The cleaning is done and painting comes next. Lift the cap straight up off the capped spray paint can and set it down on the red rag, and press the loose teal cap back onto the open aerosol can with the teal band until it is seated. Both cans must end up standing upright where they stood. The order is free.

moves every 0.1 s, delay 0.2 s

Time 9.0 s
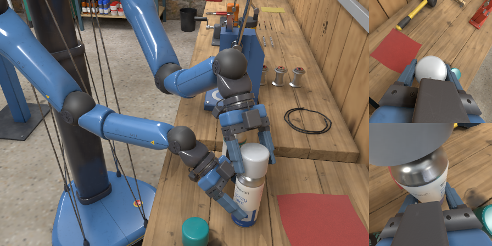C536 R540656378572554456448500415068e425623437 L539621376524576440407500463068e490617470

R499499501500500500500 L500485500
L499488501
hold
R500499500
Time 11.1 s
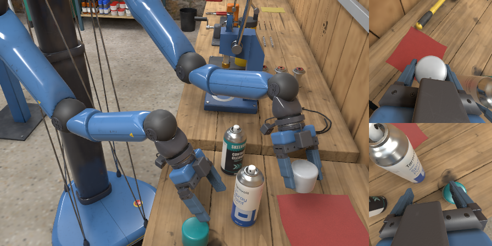C536 R516652374549583475457498410094e422622428 L574645382522578441406499465068e507609474

R482499484507496516500 L505533501
R482498485507496515500 L501522500
R484498487506497513500 L499513500501500500500
R490498492504498508500 L499505500
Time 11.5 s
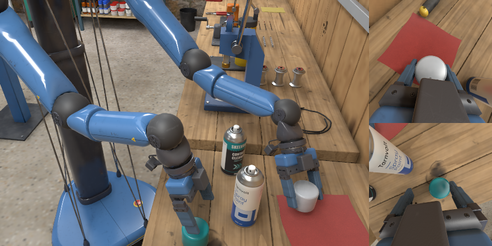C536 R509652368531594486463499407094e427614421 L578661383522578441406499465068e509607474

hold
hold
R500500501
hold
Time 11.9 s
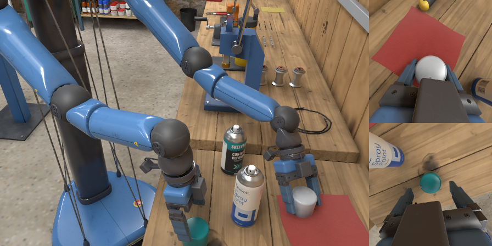C536 R505651364520598494467500406094e430605416 L578665383522578441406500465068e509605473

hold
R502509500 L499500500500500500526
R504519500
R504524499
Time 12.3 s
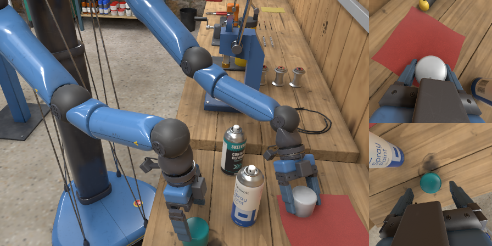C536 R505651364520598493467500406094e430605416 L578665383521578441406500465068e509605473

R504523498
R504521499
R504517499 L500499500
R502510500
